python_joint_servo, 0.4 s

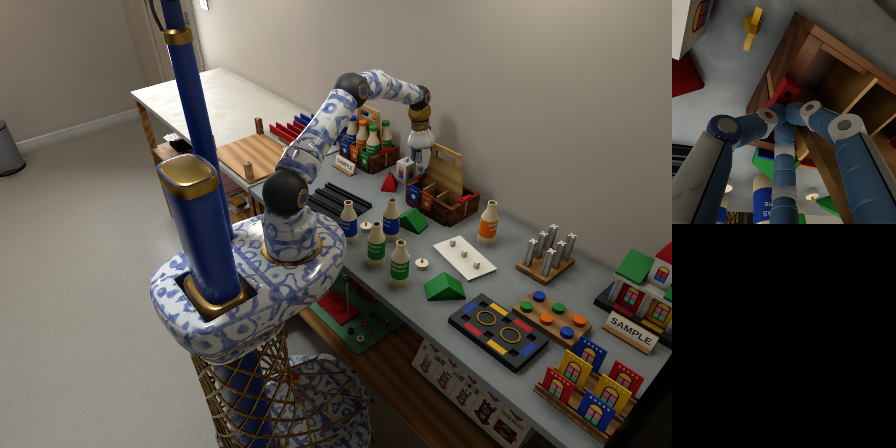R joints -21 58 -16 60 4 65 100, 650 89 100, -1 -18 -98, -1 -98 18, 0, tips 0 -5 147, 7 5 147, -7 5 147. Torso joints 593. Base. Camera -421 -855 947, 47 64 -60, 79 -62 -4
arm.servo_j([-0.359, 1.015, -0.282, 1.053, 0.073, 1.135, 1.746])
arm.gripper.move(0.000)
arm.move_thumb(0.000, -0.005, 0.147)
arm.move_index(0.007, 0.005, 0.147)
arm.move_middle(-0.007, 0.005, 0.147)
torso.move(0.593)
base.move(0.000, 0.000, 0.000)

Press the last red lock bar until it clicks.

arm.servo_j([-0.353, 1.055, -0.279, 1.035, 0.077, 1.116, 1.748])
arm.gripper.move(0.017)
arm.move_thumb(0.000, 0.015, 0.134)
arm.move_index(-0.017, -0.010, 0.128)
arm.move_middle(0.018, -0.010, 0.127)
